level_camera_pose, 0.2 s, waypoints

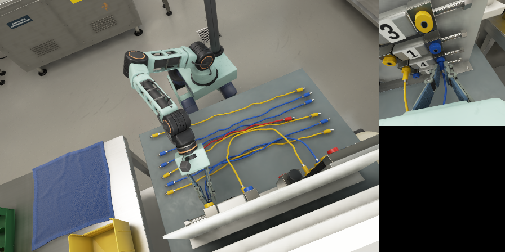R -86 794 122, 25 64 -73, -95 0 -33, 13. Camera 934, -17 88 44, 98 19 0
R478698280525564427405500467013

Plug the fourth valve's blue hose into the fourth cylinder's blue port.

R478698281525564427405500467025
